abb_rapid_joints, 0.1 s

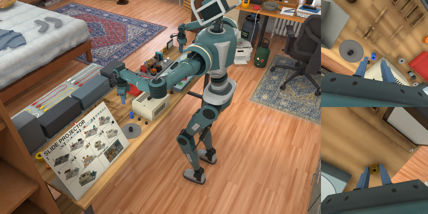R joints 64 62 -85 75 -97 69 -31, 478 -442 15, 1 1 -100, 71 -70 0, 28. L joints 94 84 -102 101 89 -82 -135, 389 467 150, 0 0 -100, 46 -89 0, 37. Torso joints 444. Base. Camera -457 1410 1201, 39 -63 -67, -85 -52 -1
T_ROB_R: MoveAbsJ [64.5,61.6,-85.4,74.9,-97.0,69.2,-31.2], vmax, fine, tool0;
T_ROB_R: g_MoveTo 27.6;
T_ROB_L: MoveAbsJ [93.8,84.5,-101.5,101.5,89.1,-82.4,-135.4], vmax, fine, tool0;
T_ROB_L: g_MoveTo 36.8;
Set_torso [444.1];
Set_base [0.0,0.0,0.0];

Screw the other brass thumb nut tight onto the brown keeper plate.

T_ROB_R: MoveAbsJ [65.7,62.4,-84.9,76.4,-96.9,70.9,-30.6], vmax, fine, tool0;
T_ROB_R: g_MoveTo 0.0;
T_ROB_L: MoveAbsJ [93.8,84.5,-101.5,101.5,89.1,-82.4,-135.5], vmax, fine, tool0;
